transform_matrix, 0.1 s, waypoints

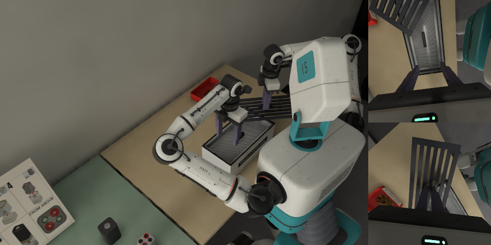R 367 -173 161, 0 0 -100, -82 57 0, 12. L 331 84 180, 0 -1 -100, -99 -12 0, 70. Base. Camera -262 704 1147, 57 -40 -72, -62 -78 -5
right matrix: -0.571 -0.821 0.001 0.367 -0.821 0.571 -0.004 -0.173 0.002 -0.003 -1.000 0.161; gripper: 0.012
left matrix: 0.118 -0.993 0.005 0.331 -0.993 -0.118 -0.010 0.084 0.010 -0.004 -1.000 0.180; gripper: 0.070
base: 0.000 0.000 0.000

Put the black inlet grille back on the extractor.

right matrix: -0.366 -0.931 0.003 0.361 -0.931 0.366 0.001 -0.122 -0.002 -0.002 -1.000 0.163; gripper: 0.000
left matrix: 0.126 -0.992 -0.001 0.312 -0.992 -0.126 -0.004 0.162 0.003 0.001 -1.000 0.180
